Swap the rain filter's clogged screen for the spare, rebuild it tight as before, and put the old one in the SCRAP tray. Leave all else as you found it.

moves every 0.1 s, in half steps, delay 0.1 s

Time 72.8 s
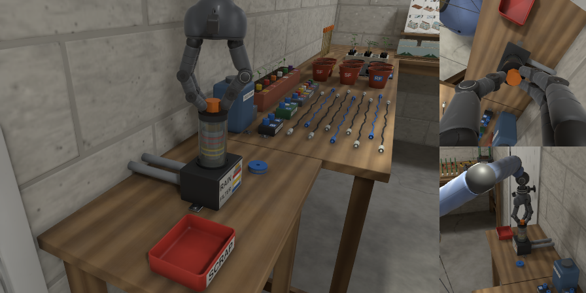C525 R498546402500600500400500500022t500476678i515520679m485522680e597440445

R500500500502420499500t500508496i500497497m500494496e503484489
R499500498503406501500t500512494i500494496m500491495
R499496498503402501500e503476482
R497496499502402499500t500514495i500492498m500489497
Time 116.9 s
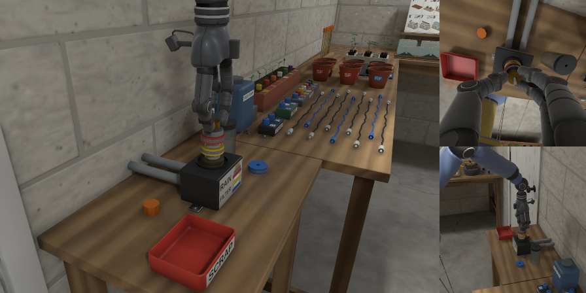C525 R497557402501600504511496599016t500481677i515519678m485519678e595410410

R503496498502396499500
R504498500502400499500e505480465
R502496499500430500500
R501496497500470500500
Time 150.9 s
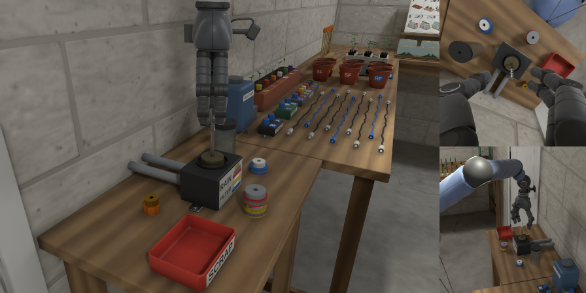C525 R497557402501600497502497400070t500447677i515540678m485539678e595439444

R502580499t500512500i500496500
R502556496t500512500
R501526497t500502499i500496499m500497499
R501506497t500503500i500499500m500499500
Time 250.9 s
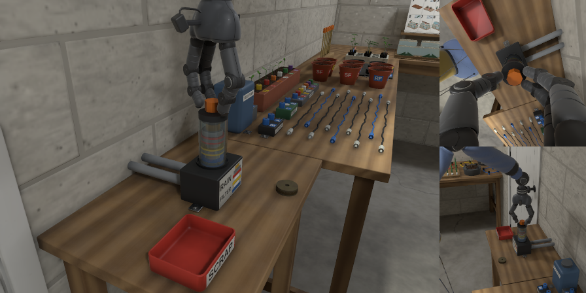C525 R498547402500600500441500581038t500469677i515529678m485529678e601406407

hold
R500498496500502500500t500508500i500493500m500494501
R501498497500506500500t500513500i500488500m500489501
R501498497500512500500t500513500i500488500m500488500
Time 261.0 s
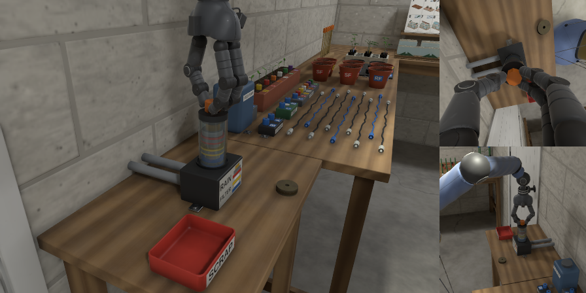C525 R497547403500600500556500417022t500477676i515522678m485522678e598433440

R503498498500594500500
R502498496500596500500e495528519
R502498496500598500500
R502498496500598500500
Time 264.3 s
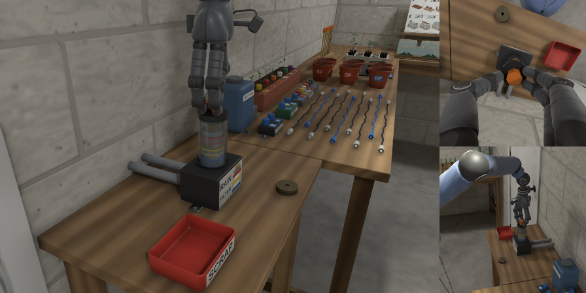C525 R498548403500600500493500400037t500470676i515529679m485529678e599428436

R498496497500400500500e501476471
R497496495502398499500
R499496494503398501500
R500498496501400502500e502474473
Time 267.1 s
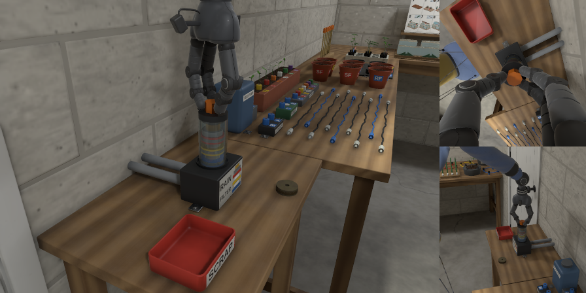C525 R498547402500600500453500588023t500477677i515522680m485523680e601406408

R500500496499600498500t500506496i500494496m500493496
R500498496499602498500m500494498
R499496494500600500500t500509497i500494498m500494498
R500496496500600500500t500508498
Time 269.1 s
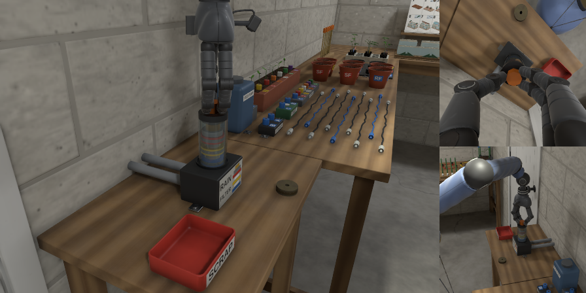C525 R498548403500600500497500400022t500477676i515521678m485522678e597438444

R502496496498596501500e497526518
R502498496500596500500
R502496496500596500500
R500496496500596500500e495524515
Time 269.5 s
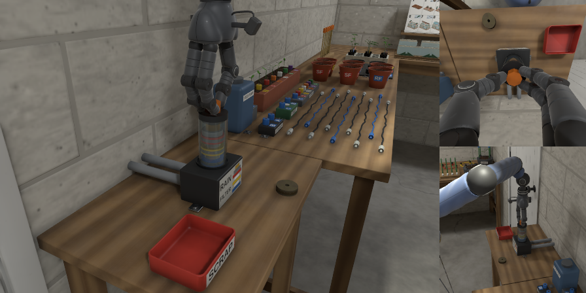C525 R498548403500600500432500427022t500477676i515521678m485522678e596444448

R501498495500594500500
R501496495500588500500e495514508
R500496496498588501500e504490495
R500496496500590500500e502492496
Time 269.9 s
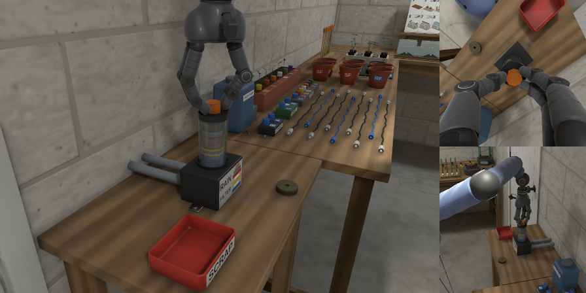C525 R498548403500600500401500487022t500477676i515521678m485522678e596445449

R501496495500592500500
R500498496500564500500e496514509
R501496497500526500500
hold
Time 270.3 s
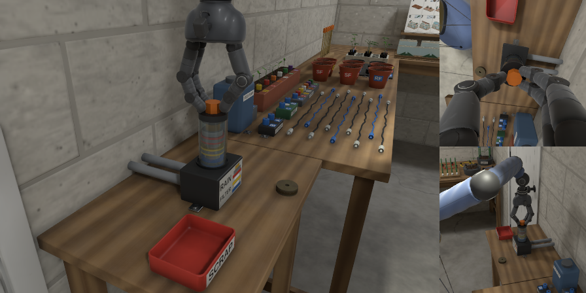C525 R498548402501600500408501540022t500477676i515521678m485522677e595446449

hold
R501496497501488502500t500505498i500496499m500497499e506484490
R501496497501472502500t500501500i500499500m500499500e511464479
R502496499500444500500t500499500i500501500m500501500
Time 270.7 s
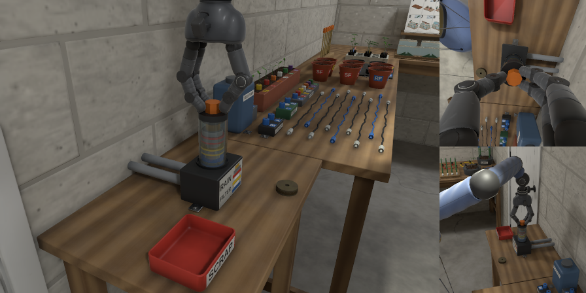C525 R498548402500600500406500535022t500477676i515522678m485522677e597442447

R500498500500418500500t500497500i500502500m500503500e506474483
R498498501502404499500t500496500i500503500m500504500
R500496500502402499500t500495500i500506500m500506500
R499498498500402500500t500495500i500506500m500504500e504478484
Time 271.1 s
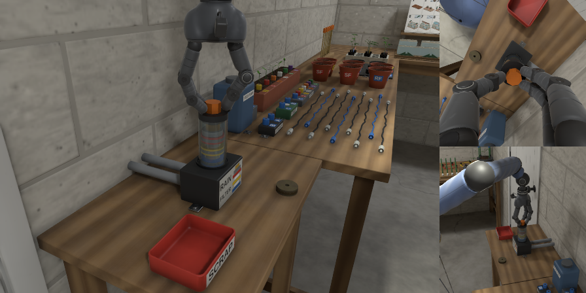C525 R498548403500600500403501474029t500474676i515525678m485526678e598436443

R499498498500402500500i500504499
R499496498500404500500i500502500
R498498497500408500500
R497498499503414501500
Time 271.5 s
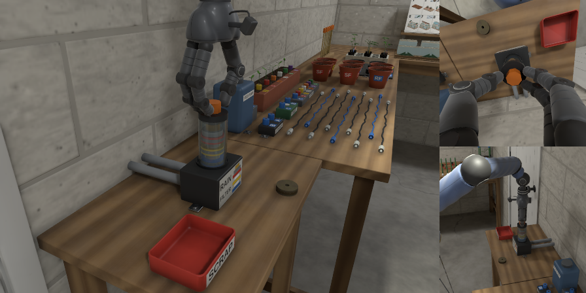C525 R498548403501600499445500417037t500469676i515530678m485529678e599431439

R496496498503414501500
R498496497500408500500
R497498495500404500500i500499500
R498498497502402499500e499476475
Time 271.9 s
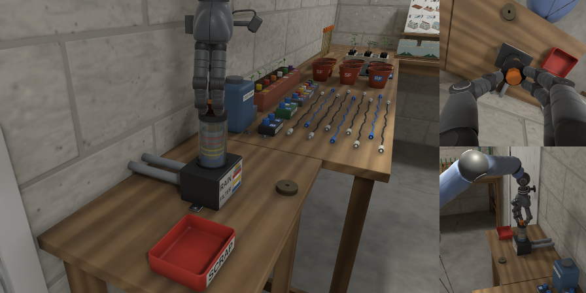C525 R497548403500600500509500400038t500469676i515530678m485529678e599427435

R499496494502398499500
R499496494500398500500e502472468
R500498496500398500500
R500498496501398502500
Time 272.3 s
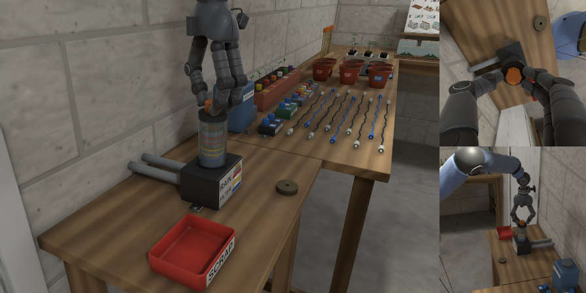C525 R497548403501600500575499434037t500469676i515529678m485529678e599421428

R500498496501398502500e502474468
R501498495500398500500
R502496492502398499500
R501496495502398499500e499474463
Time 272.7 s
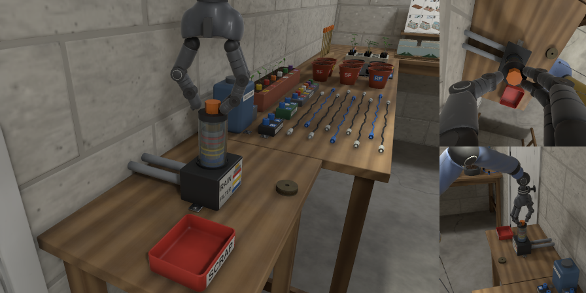C525 R497548402501600500600499505037t500469676i515529678m485529678e600415420

R502498496500398500500
R502498496500398500500e500474461
R503498498500398500500
R502496496500398500500
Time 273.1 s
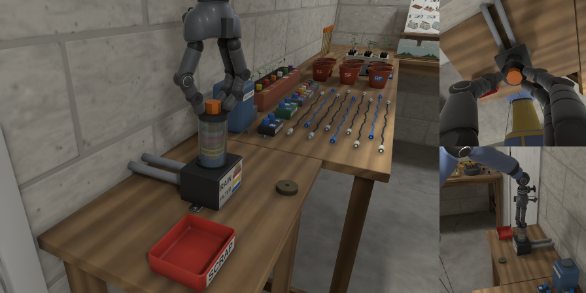C525 R497548402501600500568500573037t500469676i515529678m485529678e600408411

R502498496500398500500e498480457
R502496499500398500500
R503496498500398500500
R503498498501400502500
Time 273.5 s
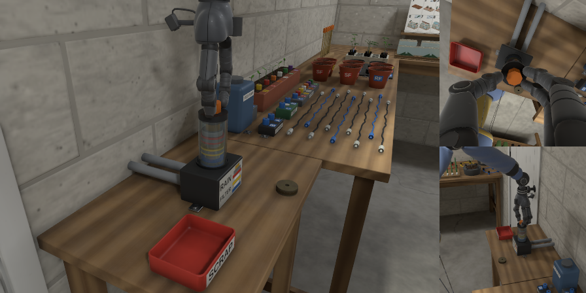C525 R498547402501600500488500599037t500469676i515529678m485529678e600403401

R502500499501422502500
R499496498500462500500
hold
R501498497
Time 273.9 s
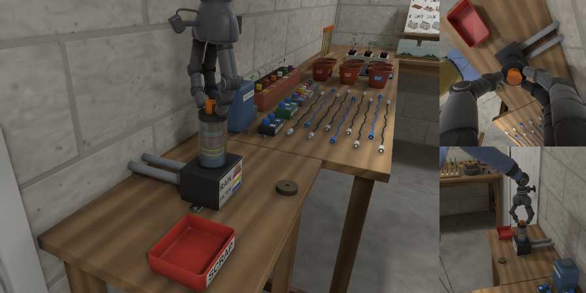C525 R498547402500600500454500589037t500469676i515529678m485529678e600402397

hold
hold
hold
R500498496
hold
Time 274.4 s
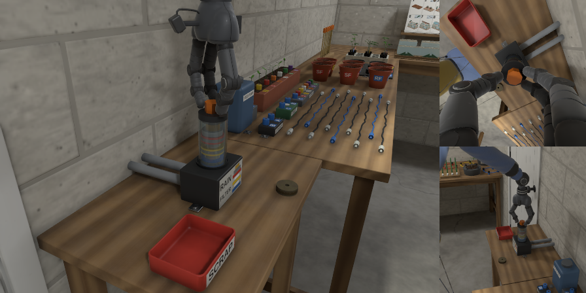C525 R498548402500600500454500589037t500469676i515529678m485529678e600402397

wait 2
R500496496500502500500t500508500i500491500m500492500
R500496496500506500500t500511500i500488500m500489500e498508515
R501498497500512500500t500511500i500487500m500489500e498516536
R501500497500522500500t500501500i500499499m500499500e500526558
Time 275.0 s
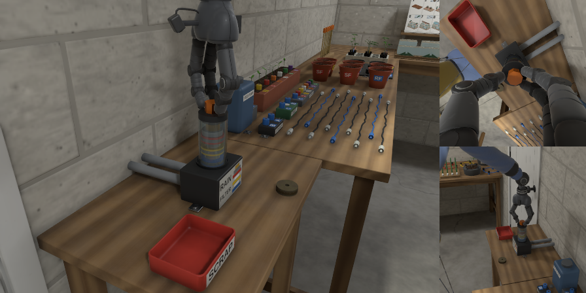C525 R498547402500600500457500590024t500477676i515523679m485524679e600403400

R500500496500554500500t500503498i500495497m500496498e499548596
R500500496500586500500t500512494i500490495m500490495e496554595
R501500497500600500500t500519491i500483493m500483493
R501498495500604500500t500518492i500485494
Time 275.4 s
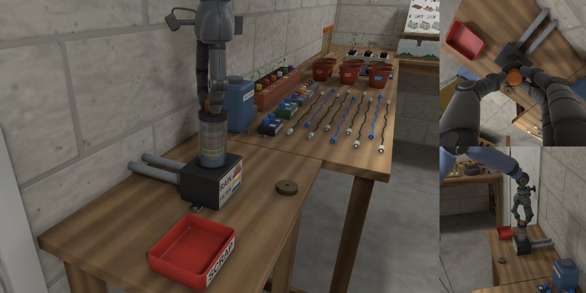C525 R498548402500600500502500600022t500478676i515521678m485522677e601411417

R501496495500604500500t500519492i500484495m500485495
R500496496499602498500t500518493
R500496496499602498500e490532534
R501496495500604500500
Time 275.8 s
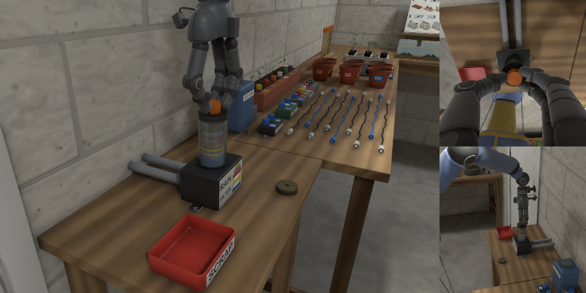C525 R497548402500600500571500570021t500479675i515521678m485522677e600418425

R501496495500604500500
R500496496498602501500e492532533
R500496496498602501500
R501496495500602500500
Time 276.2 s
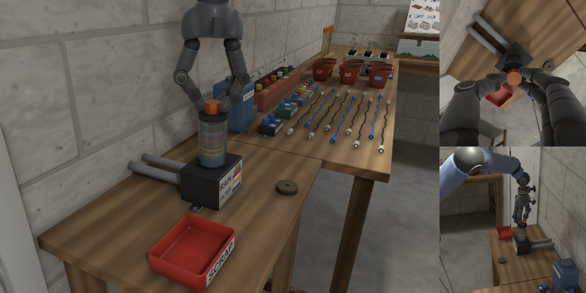C525 R497548403500600500600500500021t500478676i515521678m485521677e599424432

R500498496500602500500e491534528
R500498496500598500500
R500496496498592501500
R500496496498588501500e497516514
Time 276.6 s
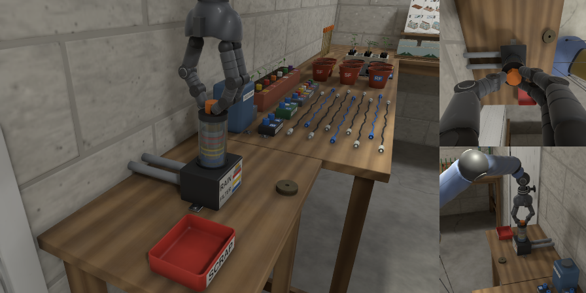C525 R497548403500600501574500433021t500478676i515520678m485521677e598431438

R500496496498592501500e495510508
R500496496500596500500
R500496496500598500500e493530523
R500498496498598501500
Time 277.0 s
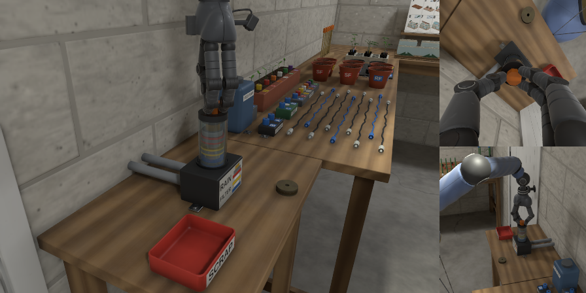C525 R498548403500600500513500401021t500478676i515520678m485521677e598434441

R500496496498598501500e494528522
R500496496500600500500
R500496496500600500500e494526517
R500496496498598501500
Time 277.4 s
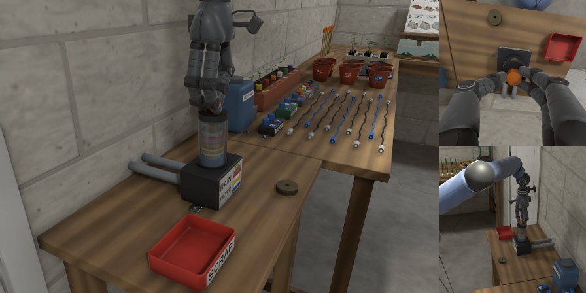C525 R498548403501600500436500423021t500478676i515520678m485521677e597440445

R501496495498598501500
R502496496500600500500t500520491i500487495e495524515
R501498497500492500500
hold
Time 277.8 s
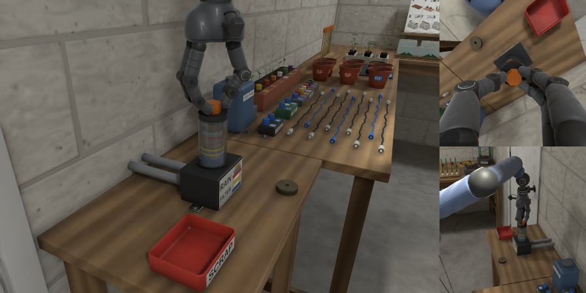C525 R498548403500600500408500460020t500478676i515520678m485521677e596443448

hold
hold
hold
Rt500516493i500487495m500488496
Rt500507498i500495499m500495499
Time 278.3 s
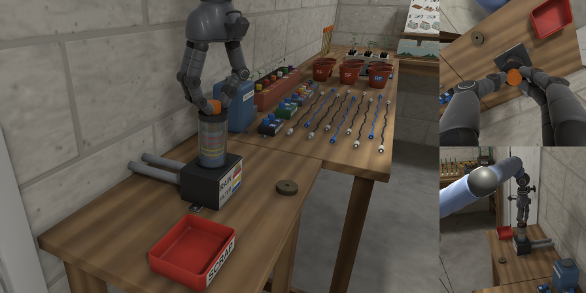C525 R498548403500600499414500449021t500477676i515521678m485521678e597443448

Rt500499500i500501500m500501500
Rt500498500i500502500m500502500
Rt500497500i500503500m500503500
Rt500497500i500504500m500504500
Rt500489500i500511500m500511500
Rt500486500i500514500m500515500
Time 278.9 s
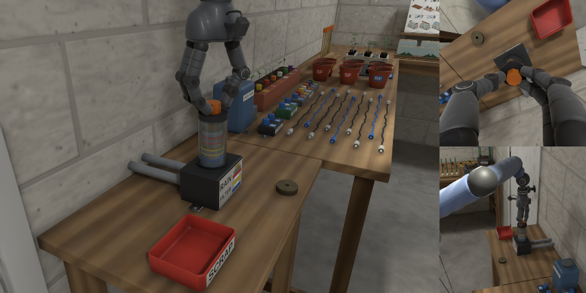C525 R498548403500600499414500448033t500472676i515527678m485527678e597443448

Rm500512500
hold
Rt500498501
hold
R501496497
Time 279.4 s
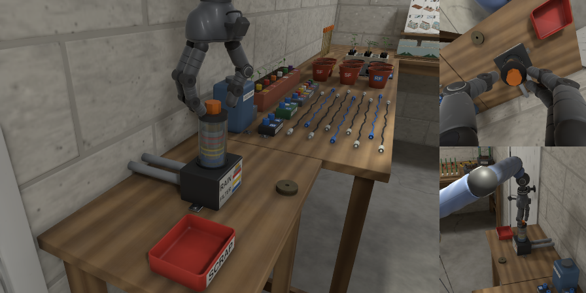C525 R498548403500600499414500448056t500460677i515538678m485539678e597443448

R500478496e503478486
R502456496503498501500e515448467
R528448497e546426463
R566456500e572438487
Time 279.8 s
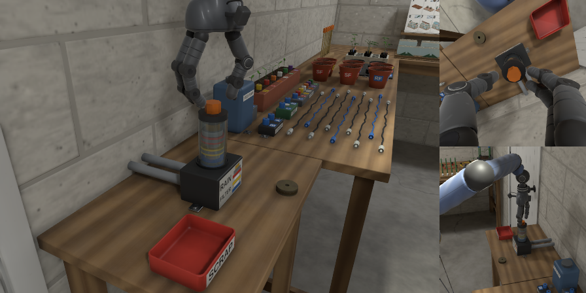C525 R500541403500600501415500447056t500460677i515538678m485539678e602433442

R595474506500498500500e588470522
R607496508e588496543
R609518507499498498500e583512548
R603534504499498498500e574520546
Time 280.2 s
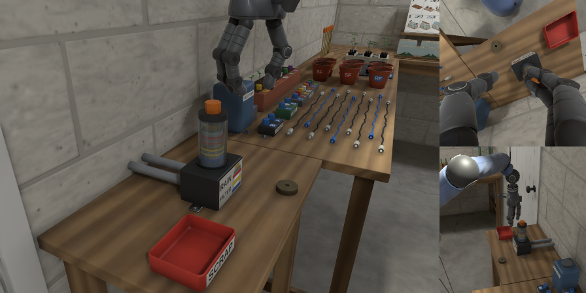C525 R523539405499600501416500446056t500460677i515538678m485539678e621429449

R583560502499498498500e551534546
R564584501e525546546
R542600500499498498500e500556542
R530608499e486560539
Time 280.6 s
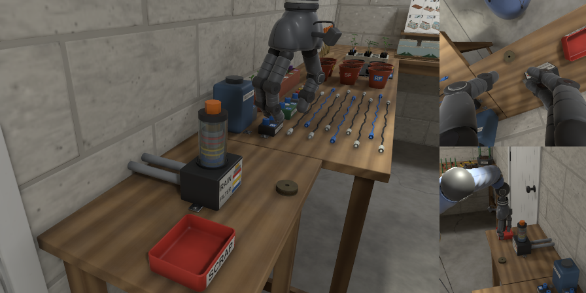C525 R537557405500600500416500445056t500460677i515538678m485539678e628437458

R521608499500498500500e477564535
R513608499500498500500e468566533
R506600499500498500500e466578537
R503584498e470574532
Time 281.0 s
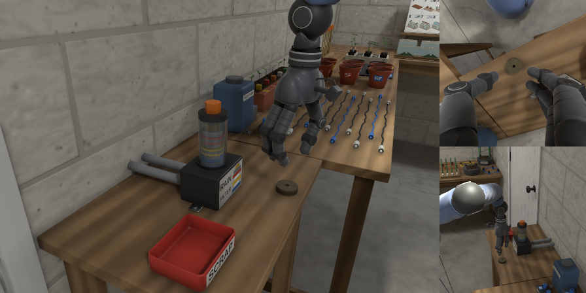C525 R540580406500600500417500444056t500460677i515538678m485539678e621451465

R503552498
hold
R501498497
hold
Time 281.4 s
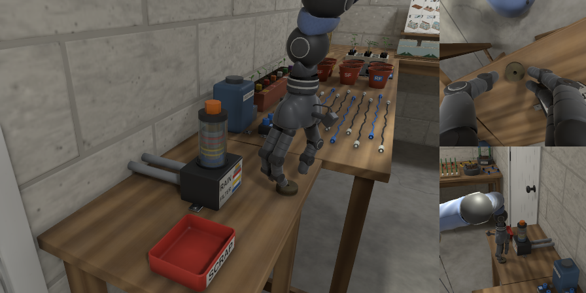C525 R541587406500600500417500444056t500460677i515538678m485539678e619457467

hold
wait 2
R499498498
hold
hold
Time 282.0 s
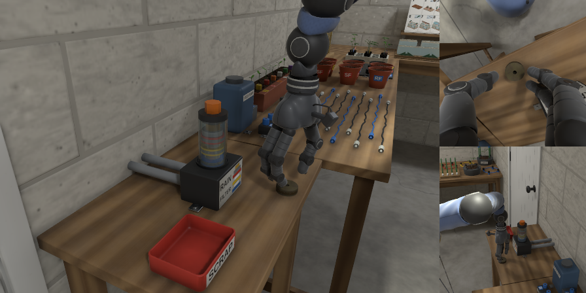C525 R540587406500600500417500444056t500460677i515538678m485539678e619457467

R498516497
R497532495
R497534495
R498524497
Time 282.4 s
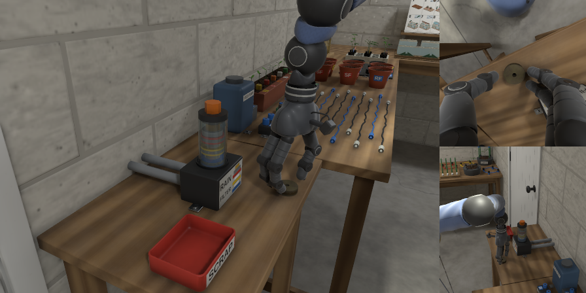C525 R540593406500600500417500444056t500460677i515538678m485539678e616461468

R501512497
R499502498
hold
hold
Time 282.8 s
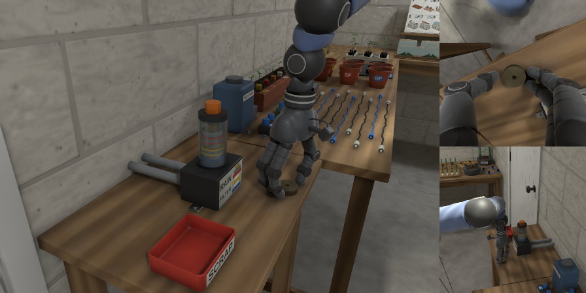C525 R540594406500600500417500444056t500460677i515538678m485539678e615462468

Rt500505500i500495500m500496500
hold
Rt500506500m500496500
Rt500506499i500495500m500496500
Ri500495500m500496500
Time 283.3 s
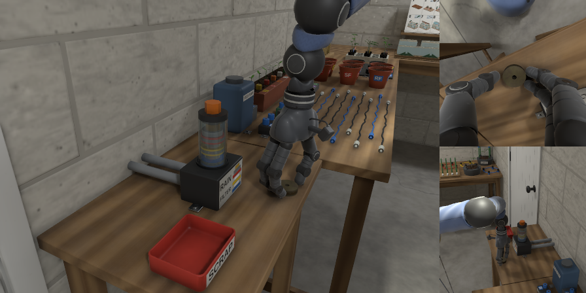C525 R540594406500600500417500444048t500464677i515534678m485535678e615462468

Rt500506499i500495500m500496500
R501500497t500504500i500495500m500496500
Rt500504500m500496500
R501500497502500499500t500499500i500499500m500500501
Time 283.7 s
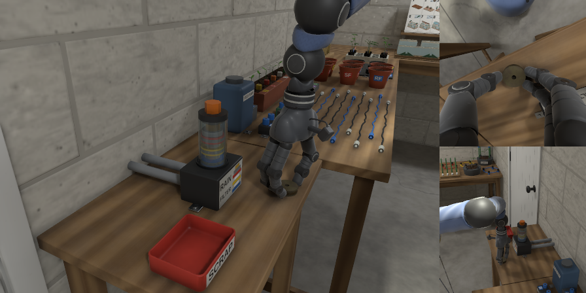C525 R540594406500600500417500444040t500468676i515532678m485531678e615462469

Rt500502500i500498500m500499500
Rt500505499i500496499m500497499
Rt500508498i500495499m500495499
R501496497i500494499
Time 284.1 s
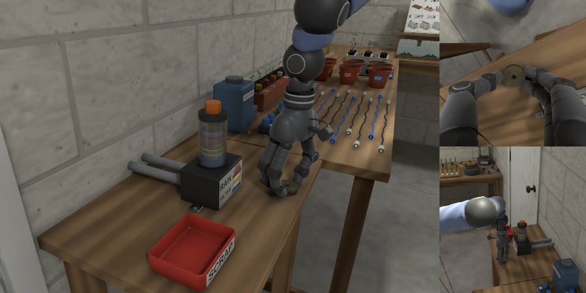C525 R540594406500600500417500444039t500469676i515531678m485530678e615462468

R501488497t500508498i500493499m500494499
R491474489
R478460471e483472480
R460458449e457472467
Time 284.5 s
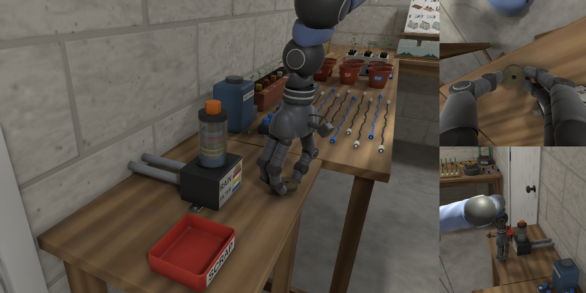C525 R538590403500600500417500444038t500469676i515531678m485530678e613458466

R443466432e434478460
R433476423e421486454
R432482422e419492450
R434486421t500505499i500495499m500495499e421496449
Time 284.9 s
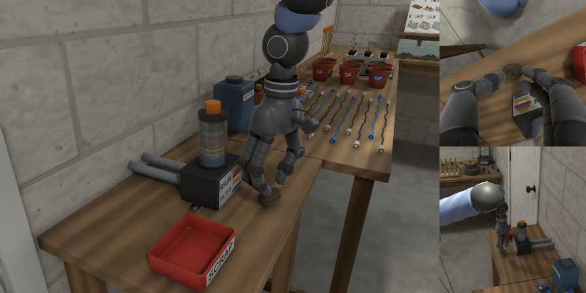C525 R524584388501600501417501444027t500476675i515525677m485525677e596454455

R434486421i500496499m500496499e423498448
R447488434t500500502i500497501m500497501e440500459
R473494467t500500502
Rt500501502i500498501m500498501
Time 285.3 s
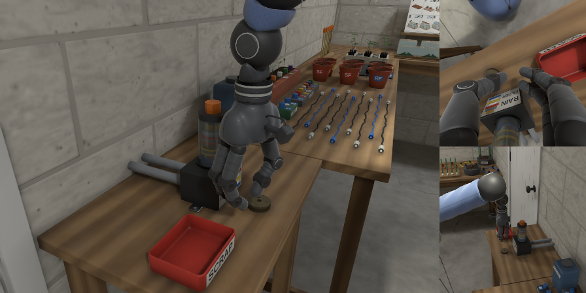C525 R513582375501600501417501444022t500478676i515522678m485522678e584453446

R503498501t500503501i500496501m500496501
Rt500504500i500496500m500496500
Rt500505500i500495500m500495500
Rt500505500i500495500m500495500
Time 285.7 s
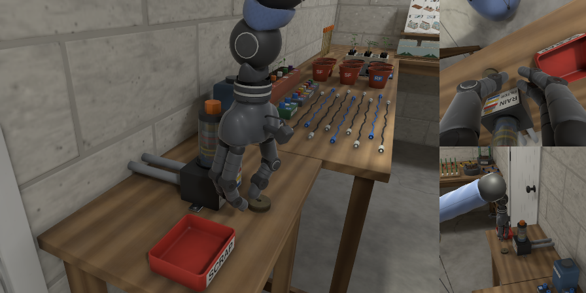C525 R513582376500600500417501444014t500482676i515518678m485518678e584453446

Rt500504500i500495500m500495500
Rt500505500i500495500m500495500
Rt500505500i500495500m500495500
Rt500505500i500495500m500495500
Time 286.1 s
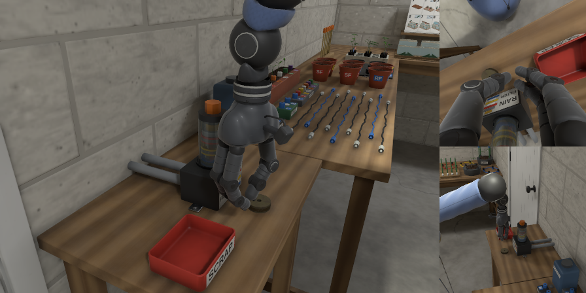C525 R513582376500600500417500444001t500488676i515512678m485511678e584453446

R510502513500494500500t500489500i500509500m500509500
R528512539498484504500t500480500i500519500m500519500
R542520559496476505500t500472500i500526500m500526500
R545522564496474505500i500520500m500521500e571518556
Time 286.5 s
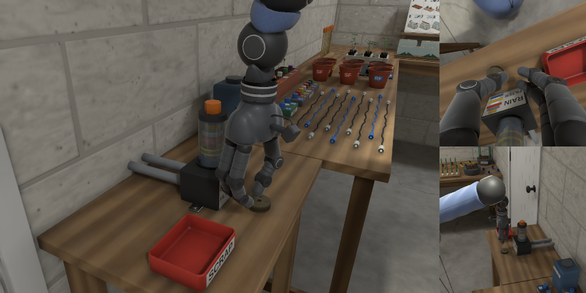C525 R519585383498600499424498435033t500471677i515527678m485526678e593456454

R533514548498480501500m500512500
R514504520500490500500
R503500501
hold
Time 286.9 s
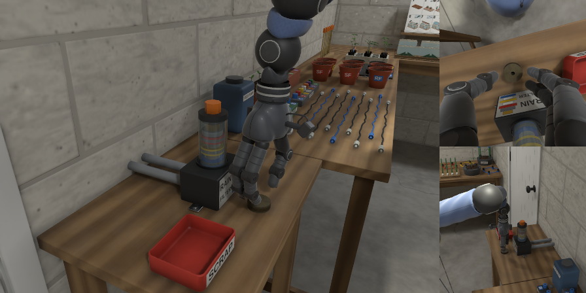C525 R523587390497600497430496428056t500460677i515538678m485538678e599457458

hold
hold
R497514499
R495530499
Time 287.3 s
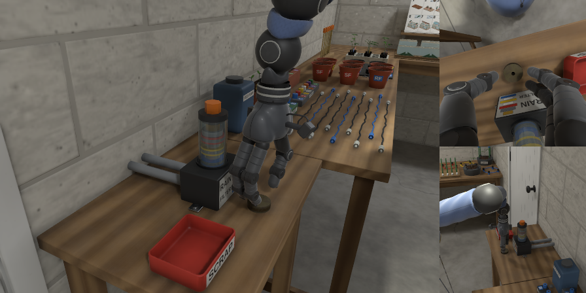C525 R523589390497600497430496429056t500460677i515538678m485538678e599457458

R495534499
R497526499
R502514499
hold
